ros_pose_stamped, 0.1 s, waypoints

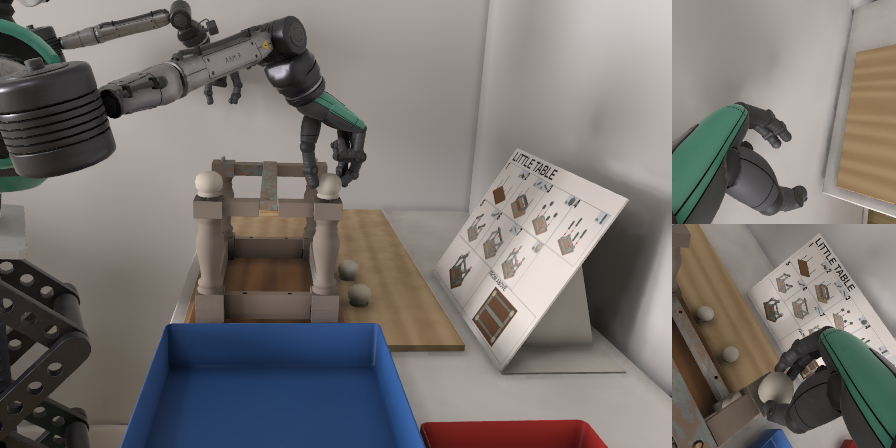R 488 -313 259, 0 1 -100, 98 19 1, 32, tips 16 22 125, 22 70 126, 4 68 125, -10 40 66, -21 39 60. L 539 446 302, 0 -1 -100, -94 -34 0, 53, tips 15 -12 125, 24 -80 126, 6 -81 126, -10 -40 66, -22 -39 60. Base. Camera 83 -1178 459, 42 87 -27, 90 -43 4
right_pose: {position: {x: 0.4877, y: -0.3131, z: 0.2593}, orientation: {x: -0.636, y: -0.771, z: -0.006, w: 0.002}}
right_gripper: {position: 0.0316}
right_thumb: {thumb_x: 0.0163, thumb_y: 0.0224, thumb_z: 0.1249}
right_index: {index_x: 0.0217, index_y: 0.0695, index_z: 0.1262}
right_middle: {middle_x: 0.0041, middle_y: 0.0683, middle_z: 0.1251}
right_ring: {ring_x: -0.0096, ring_y: 0.0402, ring_z: 0.0662}
right_little: {little_x: -0.0211, little_y: 0.0390, little_z: 0.0596}
left_pose: {position: {x: 0.5386, y: 0.4457, z: 0.3017}, orientation: {x: 0.818, y: -0.576, z: 0.001, w: 0.003}}
left_gripper: {position: 0.0535}
left_thumb: {thumb_x: 0.0151, thumb_y: -0.0123, thumb_z: 0.1248}
left_index: {index_x: 0.0237, index_y: -0.0805, index_z: 0.1256}
left_middle: {middle_x: 0.0062, middle_y: -0.0811, middle_z: 0.1259}
left_ring: {ring_x: -0.0098, ring_y: -0.0401, ring_z: 0.0660}
left_little: {little_x: -0.0216, little_y: -0.0392, little_z: 0.0596}
base: {forward: 0.0000, left: 0.0000, turn_left: 0.000}

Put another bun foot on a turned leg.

right_pose: {position: {x: 0.4877, y: -0.3131, z: 0.2573}, orientation: {x: -0.640, y: -0.768, z: -0.006, w: 0.000}}
right_gripper: {position: 0.0615}
right_thumb: {thumb_x: 0.0120, thumb_y: 0.0014, thumb_z: 0.1227}
right_index: {index_x: 0.0207, index_y: 0.0817, index_z: 0.1262}
right_middle: {middle_x: 0.0051, middle_y: 0.0766, middle_z: 0.1239}
right_ring: {ring_x: -0.0096, ring_y: 0.0402, ring_z: 0.0663}
right_little: {little_x: -0.0207, little_y: 0.0390, little_z: 0.0586}
left_pose: {position: {x: 0.5390, y: 0.4459, z: 0.3017}, orientation: {x: 0.817, y: -0.576, z: 0.000, w: 0.001}}
left_thumb: {thumb_x: 0.0150, thumb_y: -0.0124, thumb_z: 0.1248}
left_index: {index_x: 0.0238, index_y: -0.0806, index_z: 0.1256}
left_middle: {middle_x: 0.0062, middle_y: -0.0813, middle_z: 0.1259}
left_ring: {ring_x: -0.0096, ring_y: -0.0402, ring_z: 0.0666}
left_little: {little_x: -0.0205, little_y: -0.0392, little_z: 0.0596}
